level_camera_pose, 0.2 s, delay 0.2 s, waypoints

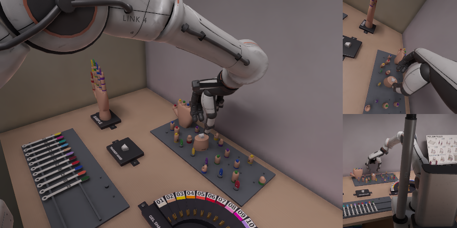R 113 431 624, -1 100 0, -29 0 96, 52, tips 21 30 177, 33 103 178, 9 103 178, -14 57 94, -30 55 85. Base. Camera 548, 1 54 84, 100 -2 0
R528608406499600500471500596052t500500500i500500500m500500500r500500500l500500500 B500500500

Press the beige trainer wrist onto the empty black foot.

R530610407499600501471499596052t500499500
